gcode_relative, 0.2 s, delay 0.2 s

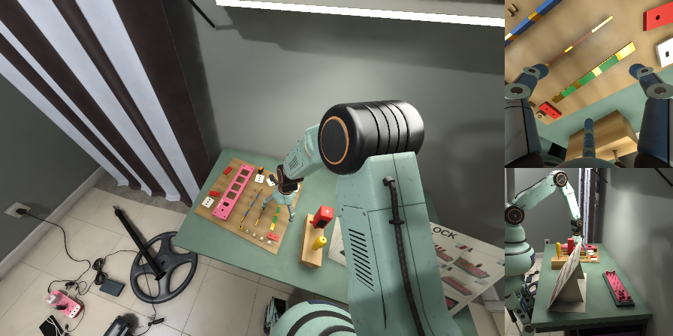R 414 211 61, 0 0 -100, 30 -95 0, 130, tips 0 -73 147, 63 36 147, -63 37 147. Base. Camera 40 231 803, 58 17 -79, 29 -96 0

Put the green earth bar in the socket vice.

G91 G1 X0.2 Y0.1 Z-6.6 A0.1 B-0.4 C-5.4 S103.3
M100 (thumb) 0.0 2.7 0.0
M100 (index) -5.7 -3.0 -0.1
M100 (middle) 5.2 -2.9 -0.1
